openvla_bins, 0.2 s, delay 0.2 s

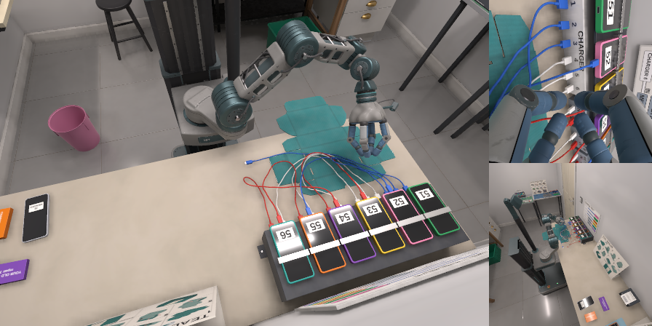R 410 -39 857, 13 98 18, -61 22 -76, 20, tips 0 -20 158, 20 0 157, 0 19 158, -19 0 157. Base. Camera 1668, 2 -50 -86

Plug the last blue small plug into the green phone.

91 129 124 126 136 141 32 128 128 128 128 128 128 128 128 128 128 128 128 128 128 128
